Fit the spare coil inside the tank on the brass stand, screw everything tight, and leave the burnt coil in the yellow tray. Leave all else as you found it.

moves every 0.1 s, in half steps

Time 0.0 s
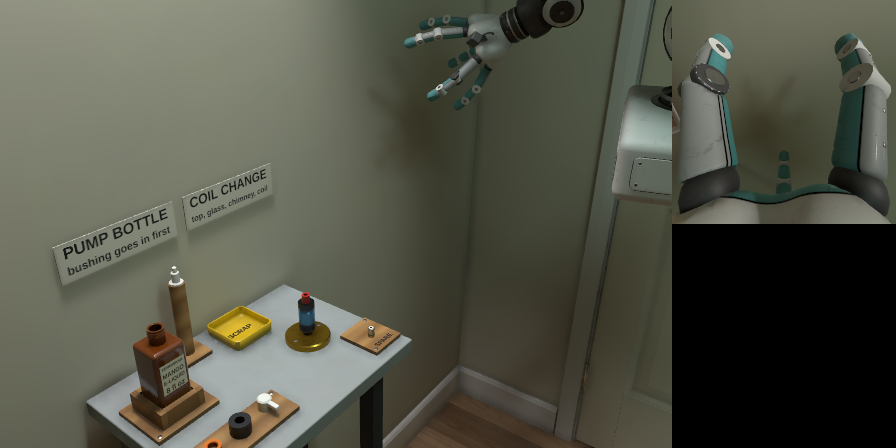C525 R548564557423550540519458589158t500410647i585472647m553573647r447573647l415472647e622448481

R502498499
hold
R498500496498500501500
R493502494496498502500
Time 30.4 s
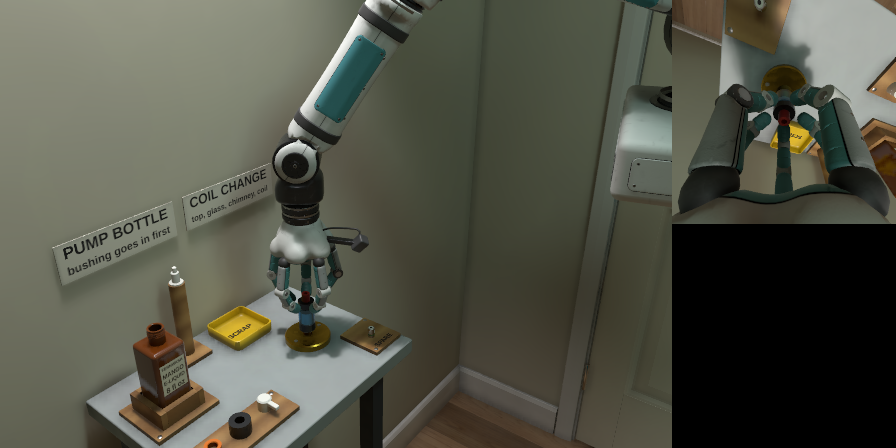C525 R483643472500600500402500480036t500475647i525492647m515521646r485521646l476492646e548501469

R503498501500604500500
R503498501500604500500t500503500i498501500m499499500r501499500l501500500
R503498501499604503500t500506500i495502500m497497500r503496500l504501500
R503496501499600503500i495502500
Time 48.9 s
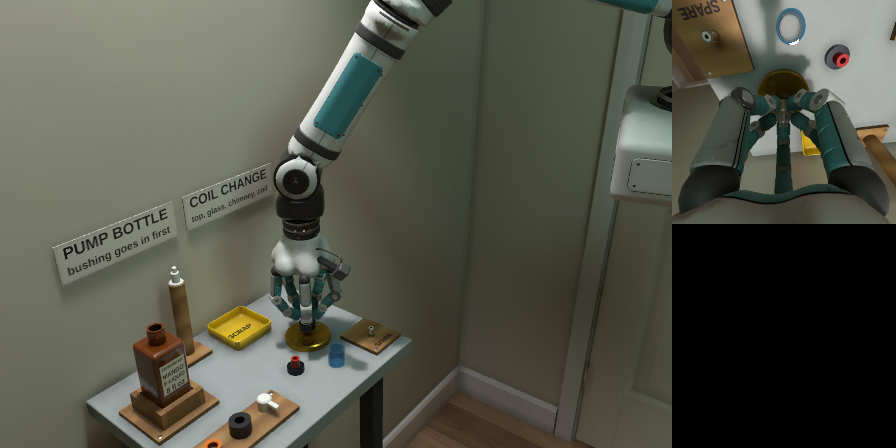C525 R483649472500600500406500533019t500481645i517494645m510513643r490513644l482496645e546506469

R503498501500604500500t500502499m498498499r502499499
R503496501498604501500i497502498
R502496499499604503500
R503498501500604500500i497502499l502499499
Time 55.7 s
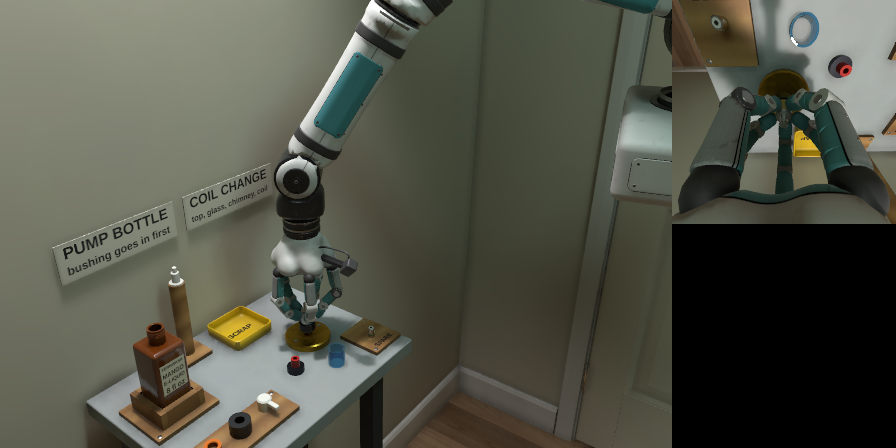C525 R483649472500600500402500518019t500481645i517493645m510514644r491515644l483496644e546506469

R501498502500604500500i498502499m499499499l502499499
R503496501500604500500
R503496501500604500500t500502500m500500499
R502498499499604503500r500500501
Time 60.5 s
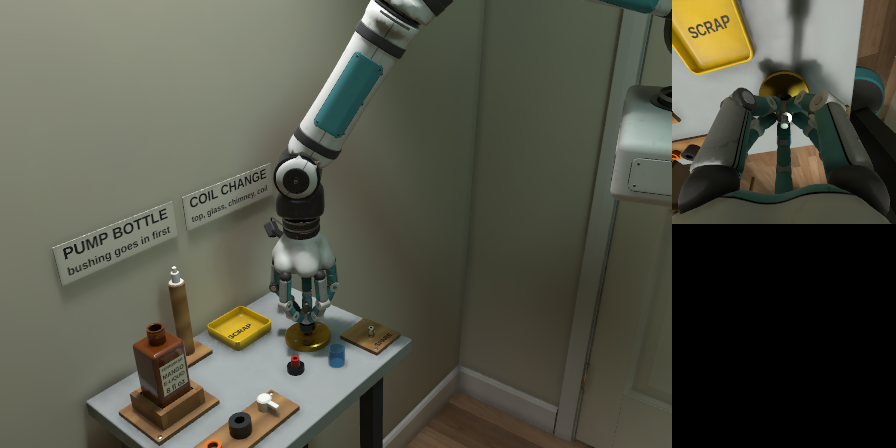C525 R483649472500600500596500472021t500482645i517496645m510515647r489515645l484494645e546506469

Rt500499500i500499500m500499499
Rm500499499r501500500
R503498501500506500500
R503498501500540500500
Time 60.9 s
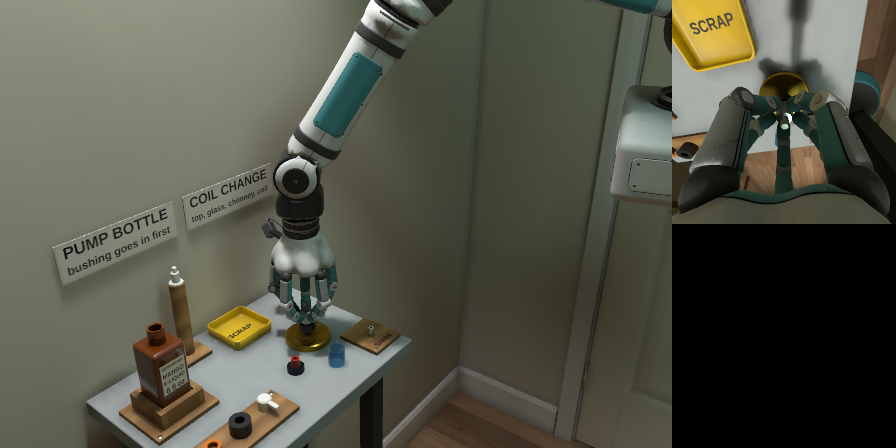C525 R483649472500600500596500472022t500481645i517495645m511516646r488516645l483494645e546506469

R503498501498582501500
R503496501498600501500r501499499
R503496501500604500500m499499499
R502498499500604500500
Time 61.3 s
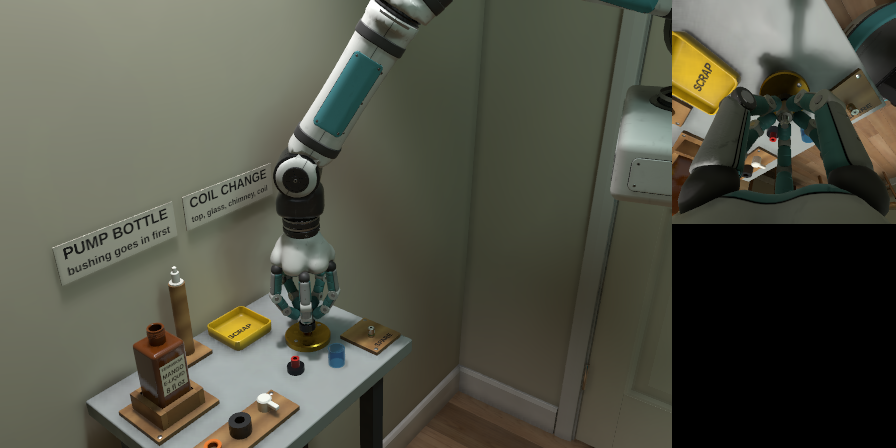C525 R483648473500600500556500417022t500481645i517494645m512515646r489516645l483494645e546506469

R502498499500604500500m498499499r500498499
R503498501500604500500r500499500
R503498501500604500500
R503498501500604500500i499501499
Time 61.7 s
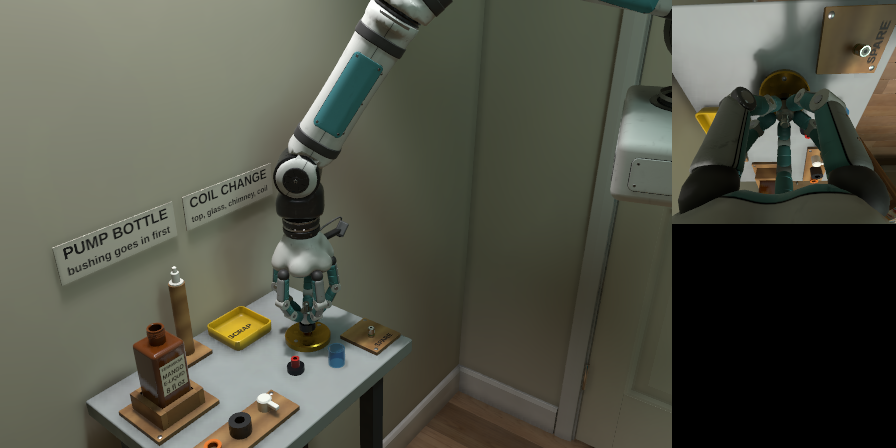C525 R483649472500600500480500402021t500481645i518494645m512515646r489515644l483494645e546506469

R503498501500604500500m498499499
R500498500501604502500
R501498502501604502500
R503496501498604501500i499502499m498499499
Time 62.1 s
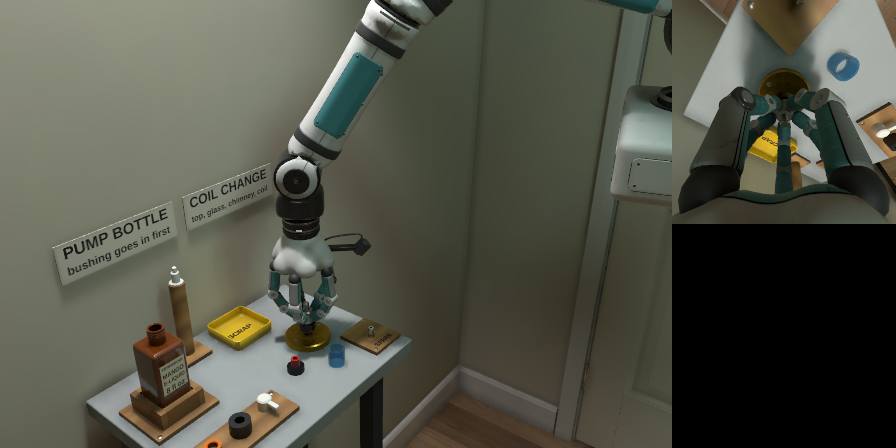C525 R483649472500600501416500445021t500481645i518494645m511515646r489515644l483494645e546506469

R503496501498606501500
R503498501500606500500m499499500
R503498501500604500500t500501500
R503498501498604501500i498501499
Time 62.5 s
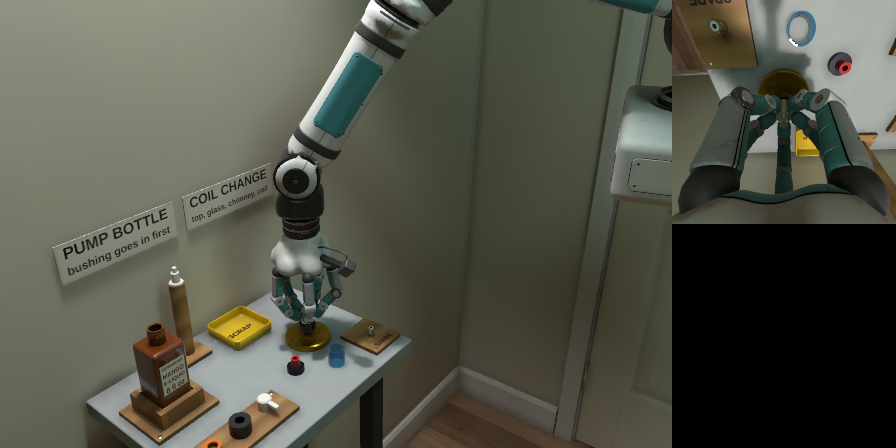C525 R483649472500600501402500522021t500481645i518495644m510514646r489515644l482494645e546506469

R503498501498604501500m501500500
R503498501500604500500
R503498501500604500500l501500499
R501498502501604502500t500501499
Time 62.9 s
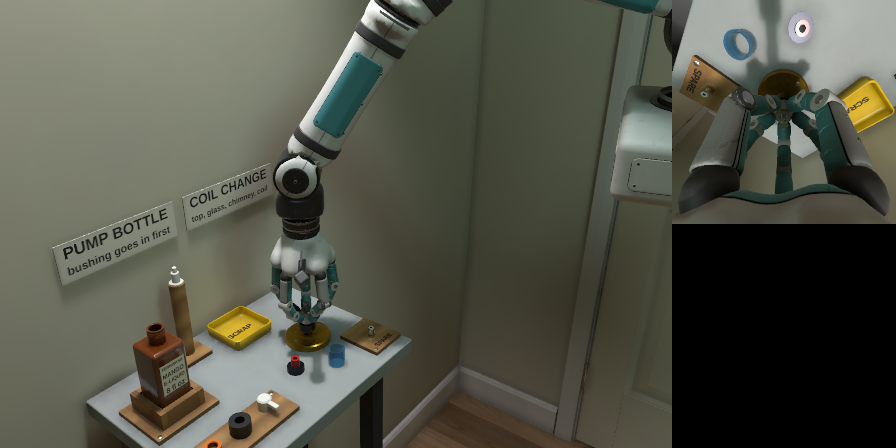C525 R483649472500600500447500585021t500481645i517495644m511514646r489515644l482494645e546506469

R501498502501604502500
R502496499498604501500
R503496501498604501500i499500500
R503498501500604500500i500500501r500499500
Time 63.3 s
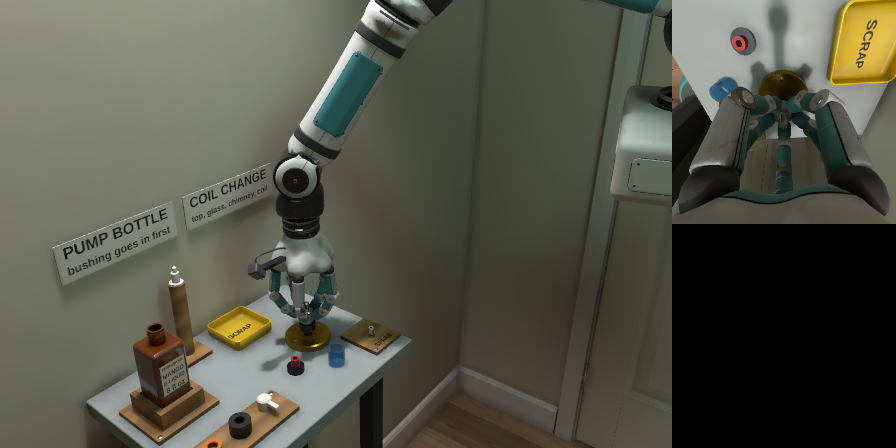C525 R483649472500600500523500597021t500481644i517495644m511514646r489515645l482494645e546506469

R503498501500604500500l502499499
R503498501500604500500t500496502i504498502m501502501r497503502l498498501
R503498501501604502500t500499502i501500502m498499501l497498502
R502498499501604502500t500501502i498500502m498498501l497499502
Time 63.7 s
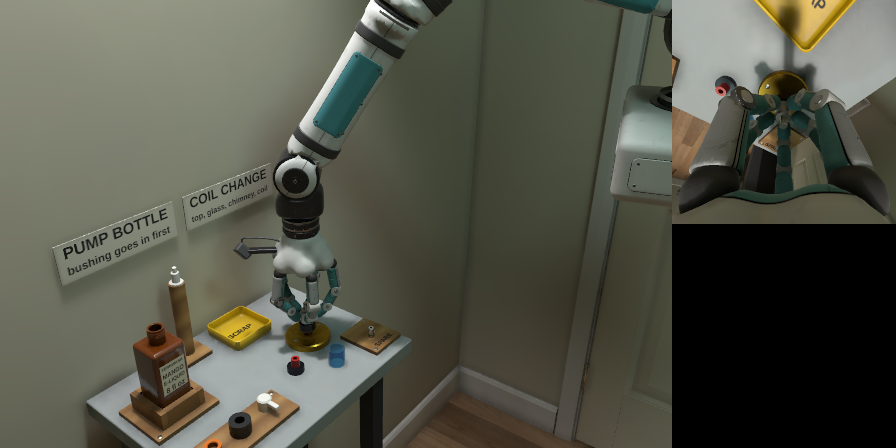C525 R483649473500600500586500552025t500479646i519494646m511515646r488517646l480493646e546506469

R502498499498582501500t500504501m497496500
R503498501498540501500t500505500i495502499m500500499
Rt500505500i494502499m499500499
Rt500505500
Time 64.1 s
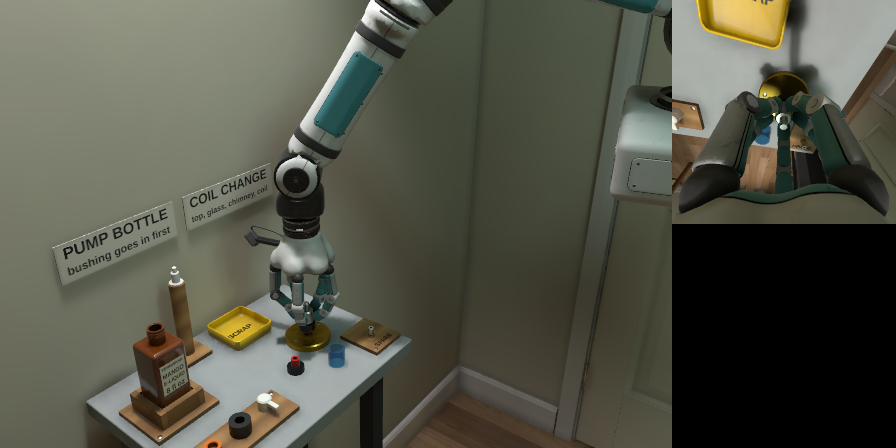C525 R483649473499600500599501516022t500484647i515495647m511514647r487518647l479493647e546506469

R504498498500474500500t500502499i497501498m496496498r502497499l503502499
R504498500502432499500t500504496i493502495m493491495r505494496l508503496
R504498500502404499500t500508494i488503492m491487492r507490494l512504494
R504496498500396500500m493489493
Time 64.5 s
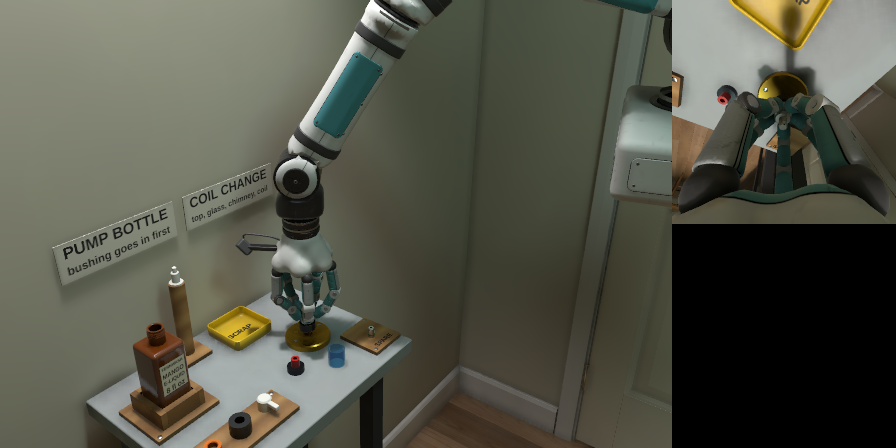C525 R483649473499600501583500556018t500485646i514496646m509513646r489515645l482494645e546506469

R504496498500394500500i489503494r505493496
R504496500500394500500l508503496
R504494500500394500500
R505494502500394500500m494489494
